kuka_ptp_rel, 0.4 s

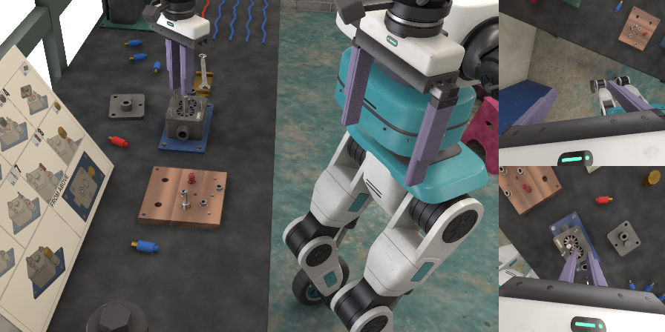R joints 106 51 -102 106 -80 88 -151, 447 -239 102, 0 0 -100, 41 -91 0, 23. L joints -24 125 53 103 127 -103 41, 370 310 305, 0 0 -100, 0 -100 0, 128. Torso joints 342. Base. Camera 803 740 727, -37 -68 -63, -90 44 6

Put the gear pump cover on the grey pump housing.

R: PTP_REL {A1 -1.36, A2 0.05, A3 -0.32, A4 -15.90, A5 -0.43, A6 1.33, A7 5.42}
R: GRIP(103.3)
L: PTP_REL {A1 0.03, A2 -0.06, A3 -0.01, A4 0.03, A5 -0.02, A6 -0.02, A7 -0.01}
